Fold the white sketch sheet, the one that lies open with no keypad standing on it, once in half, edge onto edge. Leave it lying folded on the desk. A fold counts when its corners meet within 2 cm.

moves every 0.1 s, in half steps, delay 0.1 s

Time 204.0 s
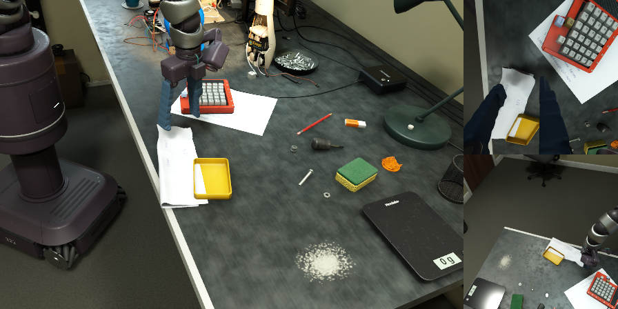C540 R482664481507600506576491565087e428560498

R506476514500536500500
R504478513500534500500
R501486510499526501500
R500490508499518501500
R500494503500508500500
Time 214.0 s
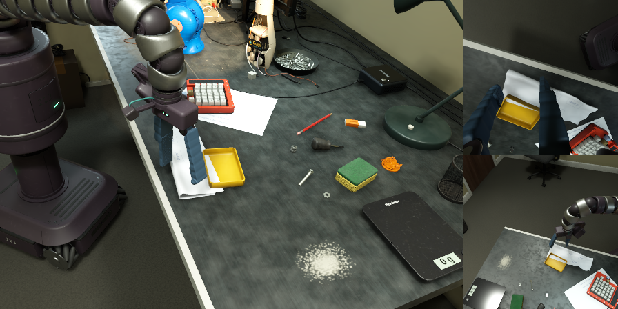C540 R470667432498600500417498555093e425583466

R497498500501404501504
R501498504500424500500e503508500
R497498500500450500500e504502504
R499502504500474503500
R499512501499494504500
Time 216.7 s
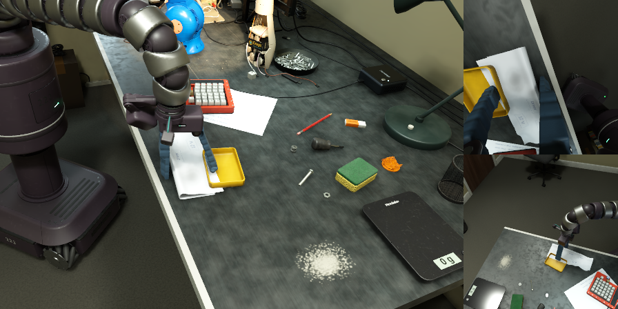C540 R470676432495600499402495479094e429588468

R506498506500500494494
R507496504501500493500
R508496503501500493494
R507496504
R506496506500498497496
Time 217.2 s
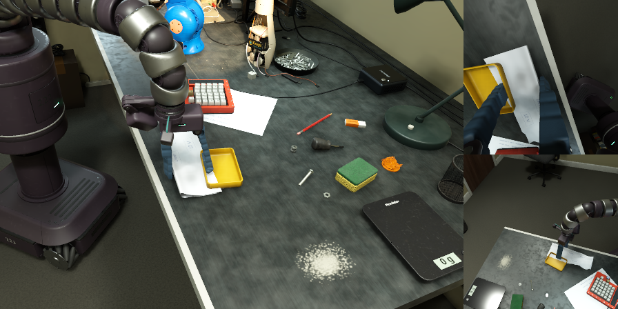C540 R472676433500600500402500479082e427586468

R504496504500498497500
R500496503500500497500
hold
hold
hold
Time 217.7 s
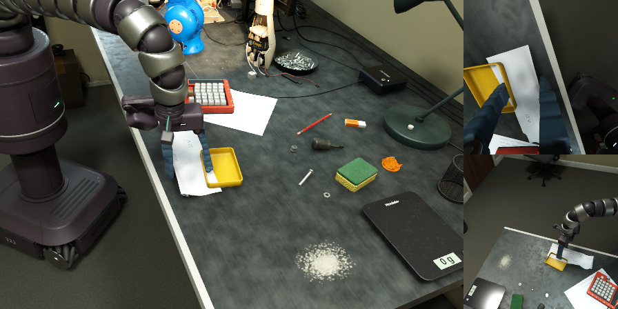C540 R473676434502600500402502479078e427585468

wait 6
R501496501
hold
hold
hold
hold
R497496503500500500506
R496494501500500503500
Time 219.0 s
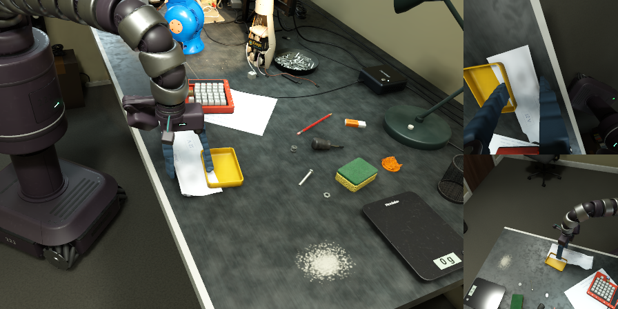C540 R473676433502600500402502479078e427585468

R494494500500500503509
R494492500500500503500
R493484501499500504500
R496476501
R497468500
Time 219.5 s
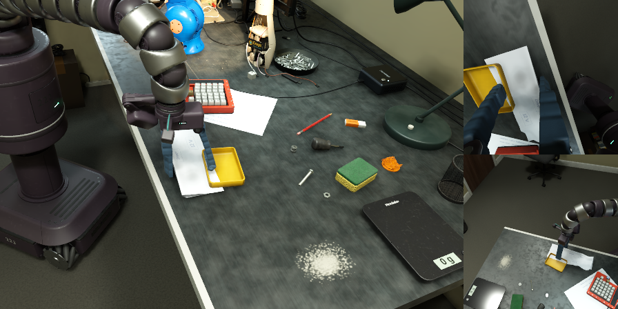C540 R472674433499600500402499479087e427585468

R499466496
R503472494501498499474
R511482486504496490500
R521488473506494480460
R524494468506492475460
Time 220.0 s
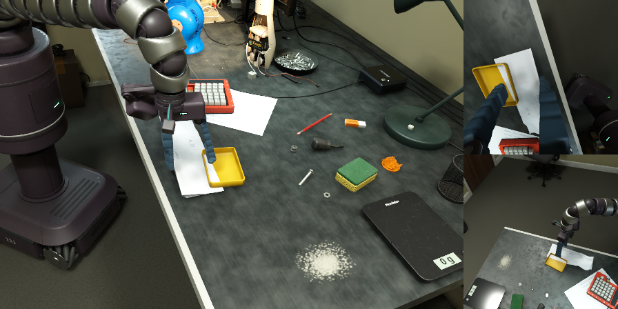C540 R474667431502600501403502477076e426586466

R526494469506492475465
R521492473504494479500
R514496480503494483500
R509496492
R504492499e494506494
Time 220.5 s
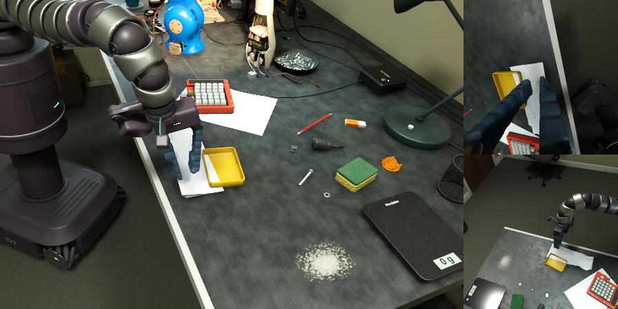C540 R479667423521597507407522471022e420592456

Re497496500
Re497498500
Re499506501
Re499506501
Re499504501
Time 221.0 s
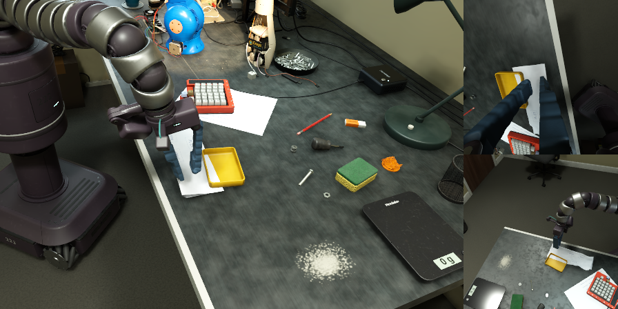C540 R480667423522597507407524471022e419592455

R497498506500500500497
R493504516497500506500e501488504
R486512525497500511495e507486516
R484520524496500513500e514490520
R486520520496500510500e514494517
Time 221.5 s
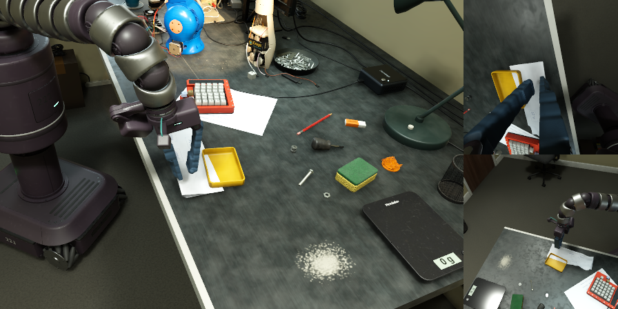C540 R479669426517598506406518470016e420587458

R489518511497500506500e506500509
R491516506e501502501
R493518501e500506497
R494516500e501508496
R496508501e500506497
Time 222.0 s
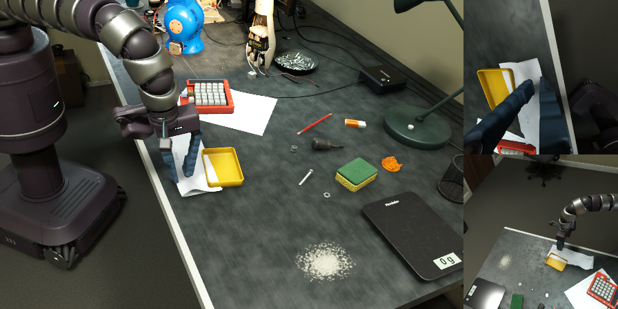C540 R476675428513599504406514470016e420587460

R497502503500500500500e501506499
R499496501e504506499
R499488501
R499474504
R497460508499500501500
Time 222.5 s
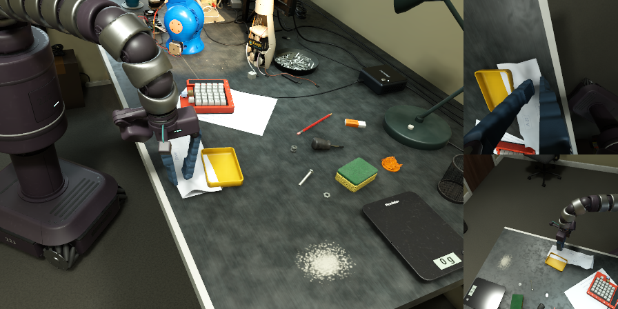C540 R476675427513599504406514470016e420586460

R494468525497500508500
R493484541496500513500
R494494548496500516500
R493498547496500516500
R493510530497500511500
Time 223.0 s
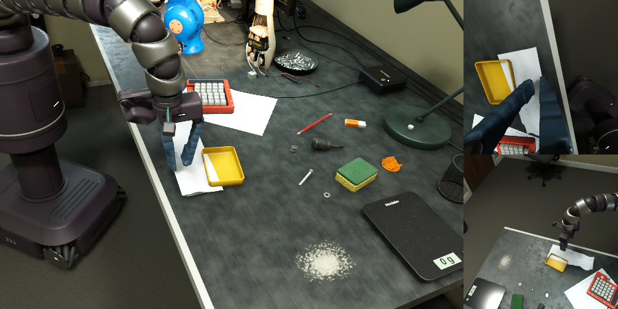C540 R474670435505600501405505470016e423580466

R491516514
R491518503
R492514500
R492514500
R493514501
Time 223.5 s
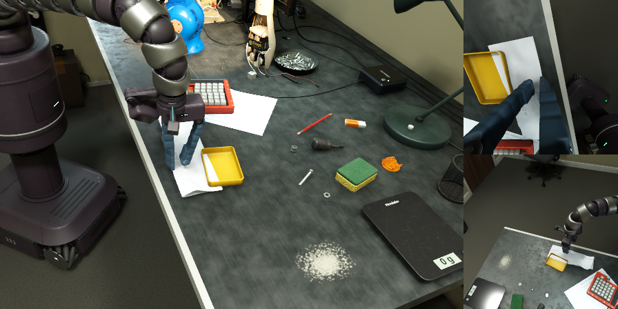C540 R472675438500600500405500470016e425581469

R494508503
R497502503
hold
hold
hold
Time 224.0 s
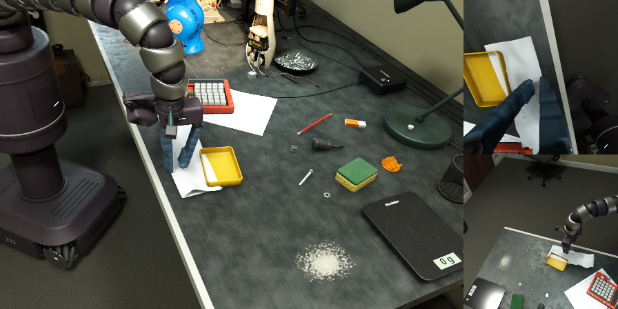C540 R472676438500600500405500470016e425581469

hold
R499490501
R499476504
R497464508
R497464517
R496474532
R494488545
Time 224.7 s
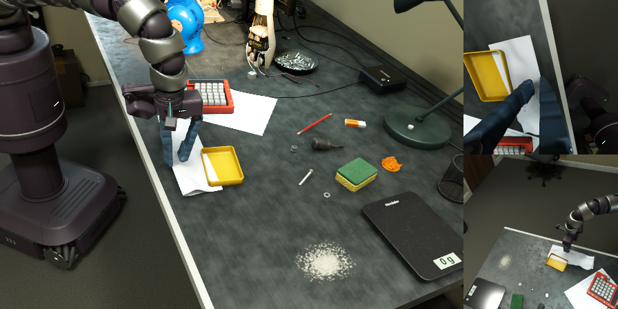C540 R471670440500600500405500470016e424575473

R493498544
R493504535
R491510520
R494516506
R493516501
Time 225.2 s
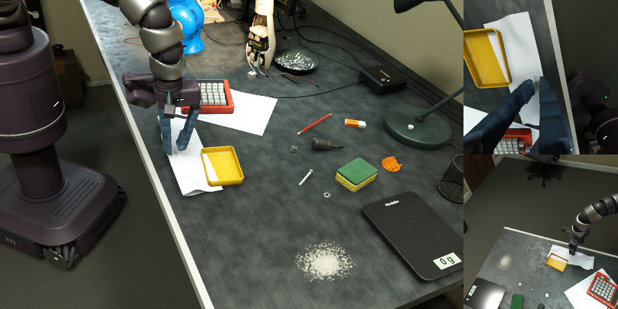C540 R469671449500600500405500470016e423570478

R492514500
R492514500
R494512500
R497506500
R499500501
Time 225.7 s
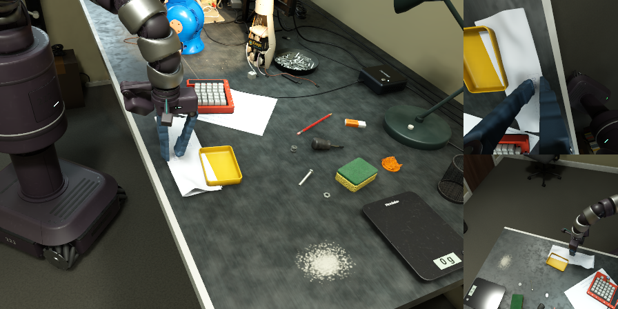C540 R468676449500600500405500470016e423572478

R499492501
R499482501
R499468504
R499458510
R496464527
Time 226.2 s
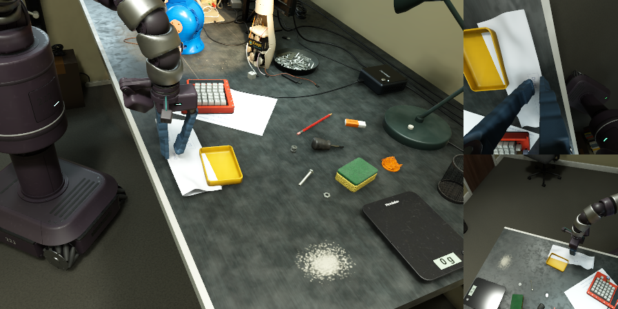C540 R468673449500600500405500470016e423570478

R494476542
R494482545
R494488537
R497492520
hold
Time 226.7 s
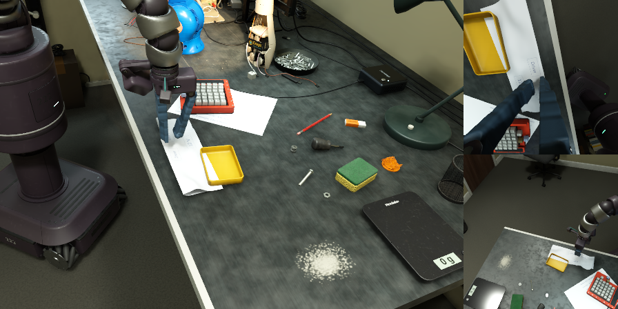C540 R466667458500600500405500470016e421562486

hold
hold
R499496501
R499498501
R499508504500498500500
R497520506500494500500
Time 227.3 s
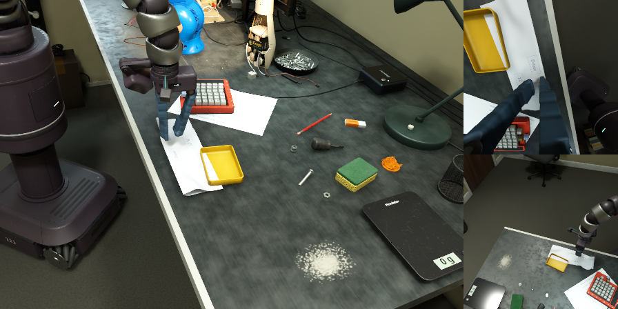C540 R466667459500600500405500470016e422562487

R494524506
R491522503500498500500
R492518500
R490516499
R492512500
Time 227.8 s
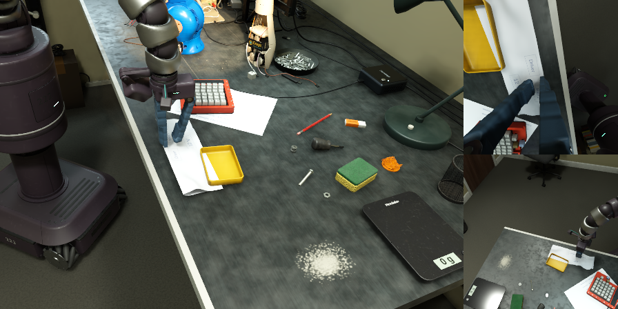C540 R465674459500600500406500467016e422565486

R494510500
R497506500
hold
R499496501
R499488501
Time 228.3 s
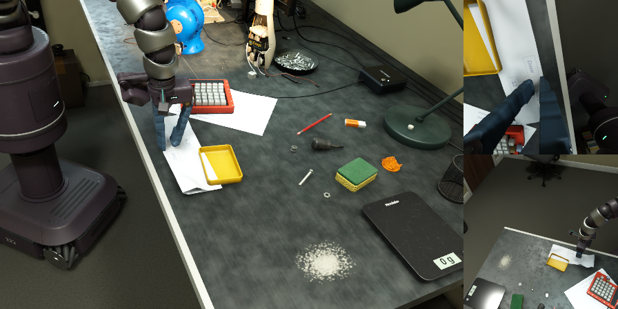C540 R464676459500600500406500467016e422566486

R499470501
R499458504
R497464517
R494478531
R493490541
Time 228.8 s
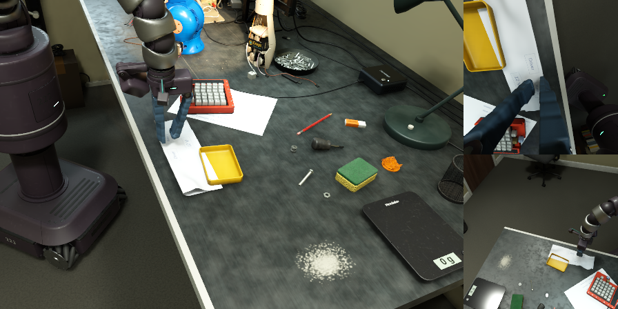C540 R464669461500600500406500467016e420560490

R494498545
R494508534
R493512516
R493514504
R492514500
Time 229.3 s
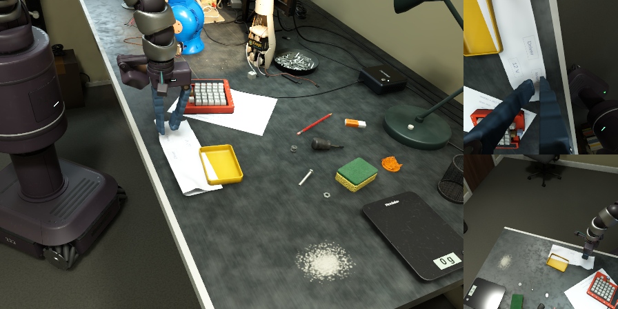C540 R462671469500600500405500467016e421559495

R493514499
R492514500
R492514500
R492512500
hold
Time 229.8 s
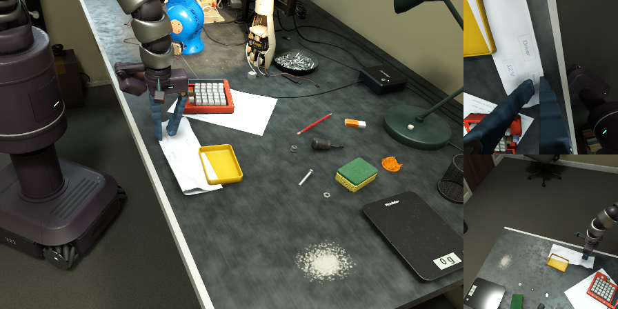C540 R460676468500600500406500467016e421561494

R497502500
R499502501
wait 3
R497494500
R497486500500500500503
R499474501
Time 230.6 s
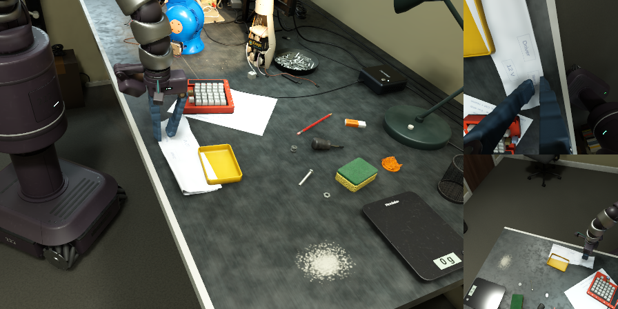C540 R460676468500600500406500467016e421561494

R497466503499500501522
R494468500
R496474499499500504534
R496478499500500506500
R496478499500500506539
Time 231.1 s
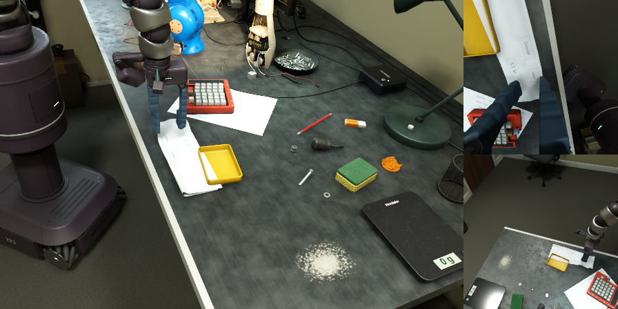C540 R459668468498600499406497467063e420557495

R494478497497500506500
R496478499497500506527
R496482499
R496488499500500503500
hold
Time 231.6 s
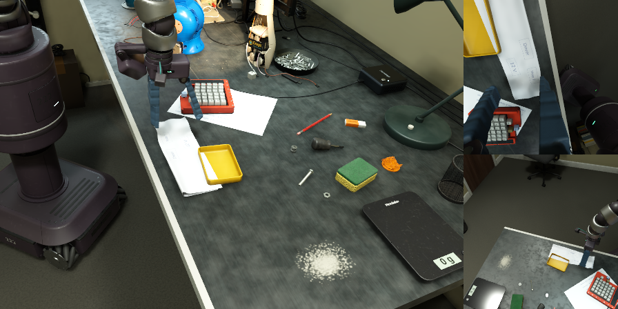C540 R459664467494600498406494467100e420556496

hold
hold
hold
R490496510
R479498518
R469498528
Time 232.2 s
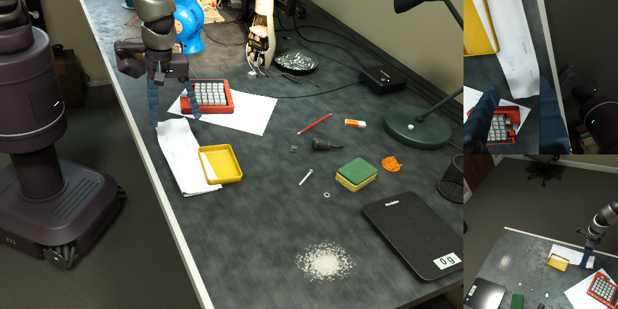C540 R456664469493600498406493467100e419554498

R467498532
R470496529
R477496522
hold
R497498503
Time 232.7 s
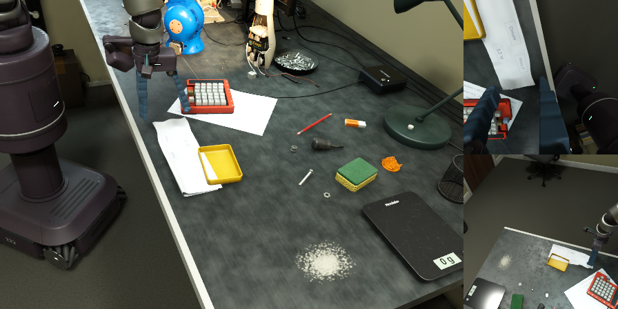C540 R449664475494600498406493467100e415550504

hold
hold
R500496500499530499500
R499496501496564499500
R499496501496586499500
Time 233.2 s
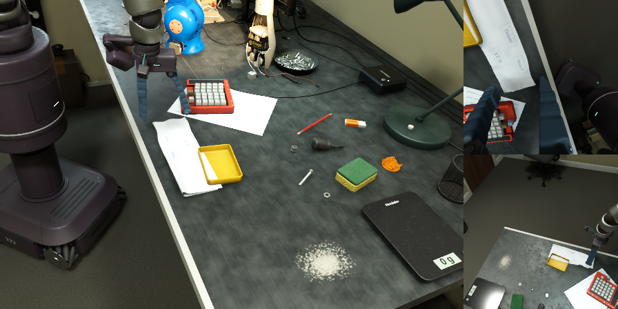C540 R450664475493600498402493483100e415550504

R499496501496600499500
R499498501494604497500
R499498501494606497500
R499496501494606497500
R499496501494608497500e501510510
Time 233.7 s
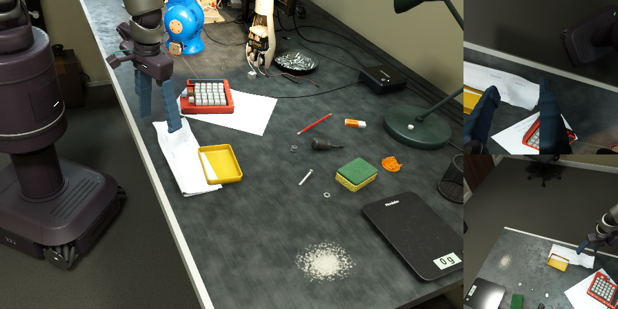C540 R450664475494600498430497571100e416551505

R496496501494608497500
R499498501496604499500
R501498501494606497500
R500496500494606497500
R500494500494606497500
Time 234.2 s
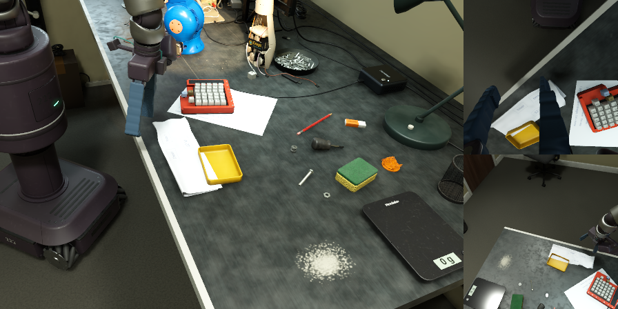C540 R449664475493600498525504597100e416553507

R501496501494604497500
R500498500494604497500
R501498501494596497500
R515496510497560494500
R534492520501518493505
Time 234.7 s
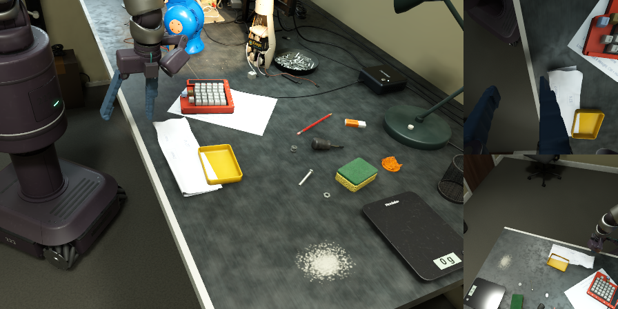C540 R450664475494600498593506536100e416554507

R554490529504500490500
R570490537504496487506
R576490540504496484500
R575490539504496484500e510516504
R562492534504498487500
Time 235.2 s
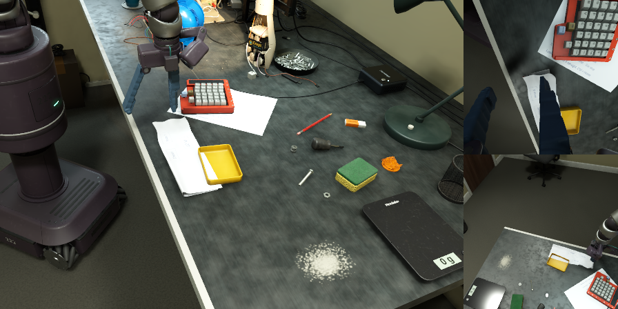C540 R468662484504600501594496535108e419555509

R541494524504498490500
R523494514504498493500
R507496504501500496503
R500498500500500497503
hold
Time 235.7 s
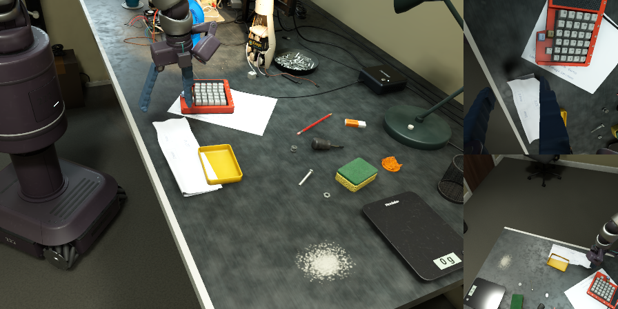C540 R476661489509599504593490536111e421557509

hold
hold
R496506493497500508486
R494514486493500518468
R493524479493500524500
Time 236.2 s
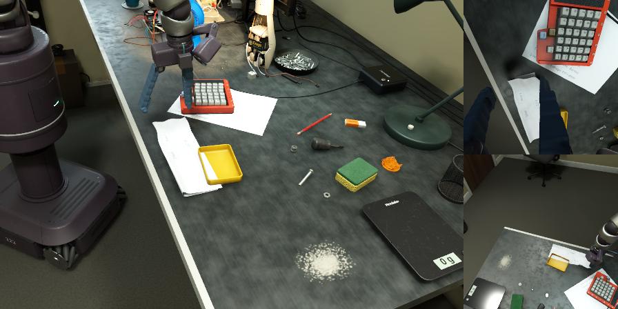C540 R475663487505600502593494536103e422558508

R493526476491500525483
R494526483494500517500e533550473
R497524494499500507500
R497522500499500504500
R500520503
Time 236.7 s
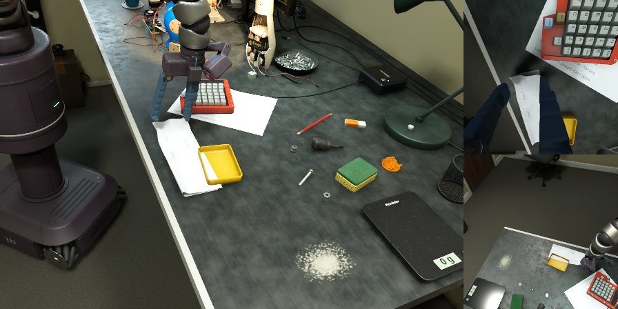C540 R475670483489599496593511536077e430571501

R501516507
R500512508499500501500
R500512508
R501512507
R500508506
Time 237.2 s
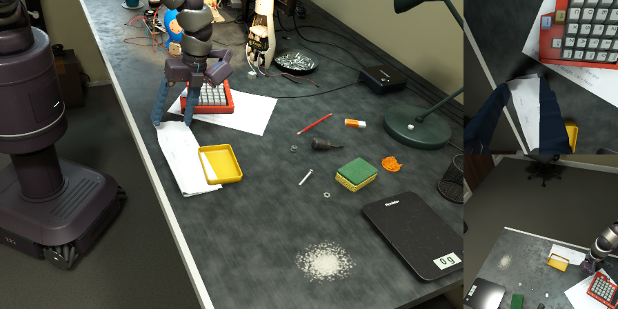C540 R475675485488599495592513536077e432575502

R500506503501500496500
R500504503504500490500
R499502501506500486497
R497502503506500486500
R500502500506500483500
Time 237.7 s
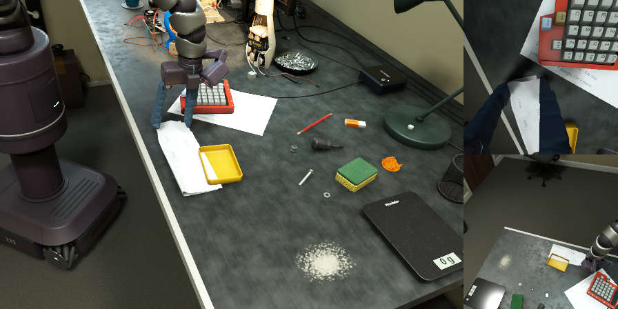C540 R476676485496600498593505537075e430572503

R497502500506500486500
R497502500503500489500
hold
hold
hold
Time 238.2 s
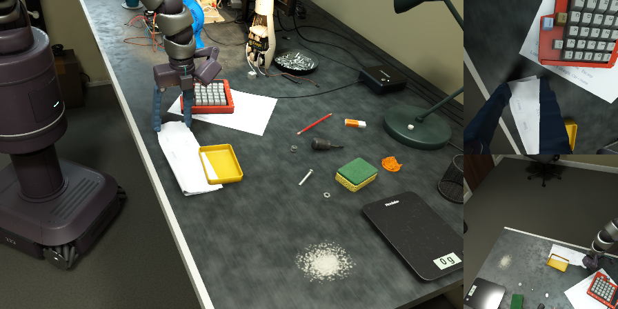C540 R476676485505600502593495537075e425568505

R496500499500502500497
R492500497500502500494
R489502497
R489502497500500500496
R487502496
R487502496501500501496
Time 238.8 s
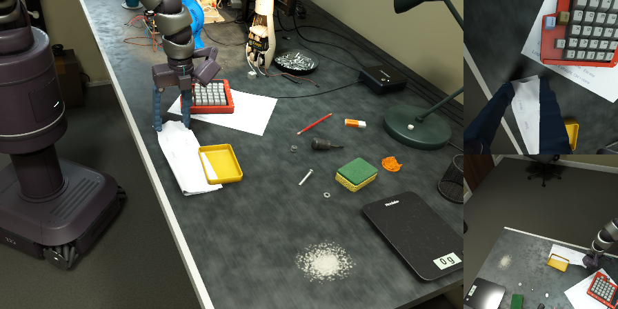C540 R474676485504600501593496536065e425567505

R489502497
R490502499500500500500
hold
hold
hold
